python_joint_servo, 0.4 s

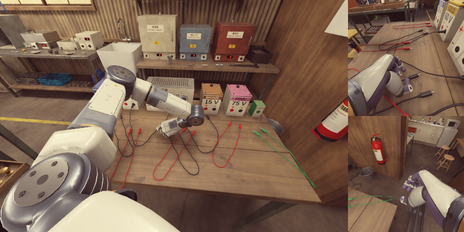R joints 114 66 -89 126 -115 95 -58, 525 -289 302, 42 28 -86, 55 -84 0, 22, tips 15 29 124, 21 65 126, 4 65 125, -12 66 122, -28 68 109. L joints 94 46 -120 101 -101 108 33, 471 388 23, 27 42 -86, 84 -54 0, 12, tips 17 -28 107, 17 -66 108, 7 -44 74, -10 -41 66, -21 -39 59. Torso joints 664. Base. Head 39 41. Camera 116 52 543, 59 47 -66, 62 -78 0
right.servo_j([1.981, 1.157, -1.551, 2.194, -2.007, 1.654, -1.020])
right.gripper.move(0.022)
right.move_thumb(0.015, 0.029, 0.124)
right.move_index(0.021, 0.065, 0.126)
right.move_middle(0.004, 0.065, 0.125)
right.move_ring(-0.012, 0.066, 0.122)
right.move_little(-0.028, 0.068, 0.109)
left.servo_j([1.645, 0.806, -2.102, 1.765, -1.770, 1.886, 0.575])
left.gripper.move(0.012)
left.move_thumb(0.017, -0.028, 0.107)
left.move_index(0.017, -0.066, 0.108)
left.move_middle(0.007, -0.044, 0.074)
left.move_ring(-0.010, -0.041, 0.066)
left.move_little(-0.021, -0.039, 0.059)
torso.move(0.664)
base.move(0.000, 0.000, 0.000)
head.move(0.674, 0.719)

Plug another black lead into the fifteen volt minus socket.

right.servo_j([1.981, 1.158, -1.550, 2.194, -2.007, 1.654, -1.020])
right.gripper.move(0.021)
right.move_thumb(0.015, 0.028, 0.124)
right.move_little(-0.027, 0.068, 0.109)
left.servo_j([1.608, 0.802, -2.118, 1.690, -1.812, 1.836, 0.525])
left.move_index(0.017, -0.067, 0.108)
left.move_middle(0.007, -0.043, 0.073)
left.move_ring(-0.010, -0.041, 0.065)
